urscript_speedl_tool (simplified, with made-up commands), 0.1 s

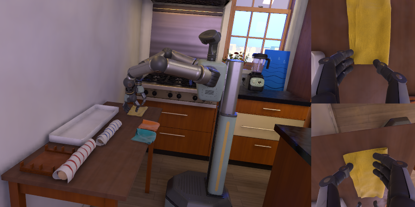R -99 503 1804, 8 99 -8, 98 -10 -18, 48, tips 0 -34 145, 23 32 147, 0 32 147, -23 32 147. L -134 503 1601, 12 94 33, 97 -5 -22, 49, tips 0 34 145, 23 -32 147, 0 -32 146, -23 -32 147. Base. Camera 545, 2 27 96, 100 -8 0

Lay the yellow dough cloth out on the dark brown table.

right: speedl(in_tool([-0.004, -0.003, -0.024, 0.00, 0.00, 0.00]), a=5)
right: rq_move(157)
right: set_thumb([0.000, 0.000, 0.000])
right: set_index([0.000, 0.000, 0.000])
right: set_middle([0.000, 0.000, 0.000])
right: set_ring([0.000, 0.000, 0.000])
left: speedl(in_tool([0.004, -0.009, -0.025, -0.03, -0.08, -0.01]), a=5)
left: rq_move(157)
left: set_thumb([0.000, 0.000, 0.000])
left: set_index([0.000, 0.000, 0.000])
left: set_middle([0.000, 0.000, 0.000])
left: set_ring([0.000, 0.000, 0.000])
set_base([0.000, 0.000, 0.00])
